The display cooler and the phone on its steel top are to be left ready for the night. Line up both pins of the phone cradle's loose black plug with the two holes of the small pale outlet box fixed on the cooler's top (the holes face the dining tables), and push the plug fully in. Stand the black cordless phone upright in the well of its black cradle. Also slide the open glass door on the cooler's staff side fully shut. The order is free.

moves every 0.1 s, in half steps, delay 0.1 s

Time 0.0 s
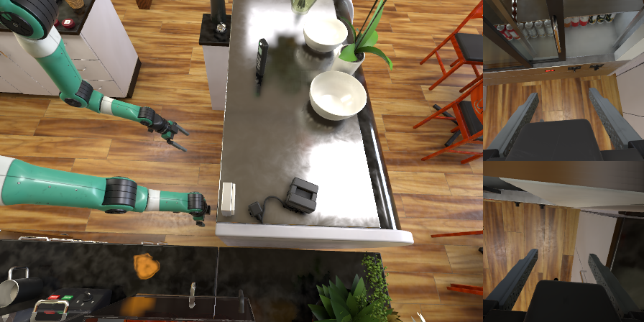C567 R467751288500600500497500400080e424647285 L440750379548588498497500400080e360662382

hold
R500502500e500502500 L500502500
R500510500e500510500 L500510500e500510500
R500520500e500520500 L500520500e500520500
R500532500e500532500 L500532500e500532500
R502542500e506536501 L500542500e500542500
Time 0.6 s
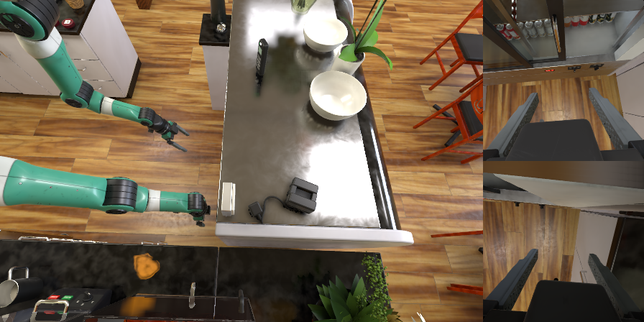C567 R467753288500600500497500400080e424650285 L440753379548588498497500400080e360665382

R502554500e520532502 L500554500e502550500
R502564500e520536502 L500562500e506556501
R500566500e512546501 L500566500e506558501
R500564500e502554500 L500564500e504558500
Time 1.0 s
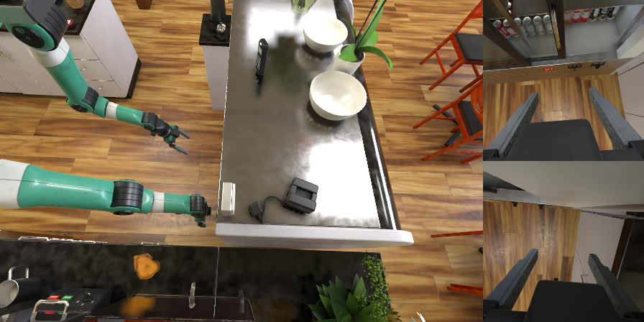C567 R467763288500600500497500400080e427656285 L440762379548588498497500400080e361674382

R502564500e498558500 L500562500e504556500
R502562500e498558500 L500556500e502556500
R502560500e498556500 L500556500e500556500
R502558500e500556500 L500554500e498556500
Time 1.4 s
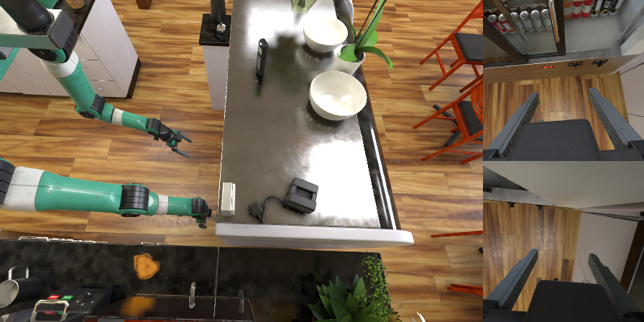C567 R467773288501600500497500400080e427667285 L440773379548588498497500400080e361684381

R502558500e500556500 L500556500e500556500
R502558500e500556500 L500556500e500556500
R502562500e498558500 L500560500e502556500
R502562500e498558500 L500560500e502556500
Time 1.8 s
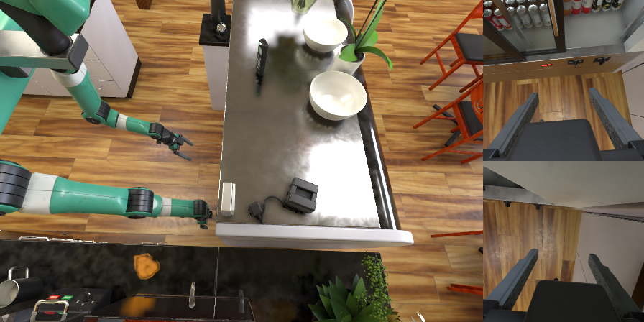C567 R467783288501600500497500400080e427676285 L440782379548588498497500400080e361694382

R502560500e498558500 L500558500e502556500
R502560500e498556500 L500558500e500556500
R502558500e500556500 L500556500e500556500
R502558500e500556500 L500556500e500556500
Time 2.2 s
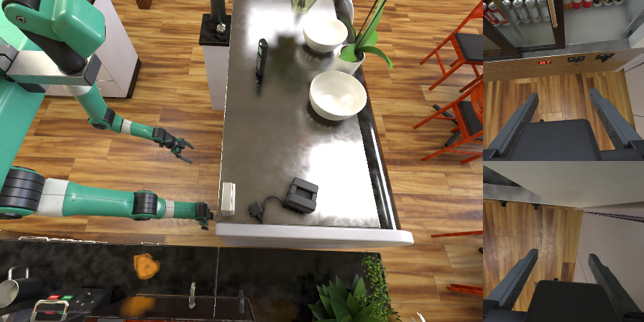C567 R467793288501600500497500400080e427687285 L440793379548588498497500400080e361704381

R502560500e500556500 L500556500e500556500
R502560500e500556500 L500558500e500556500
R502560500e500556500 L500558500e500556500
R502558500e500556500 L500556500e500556500
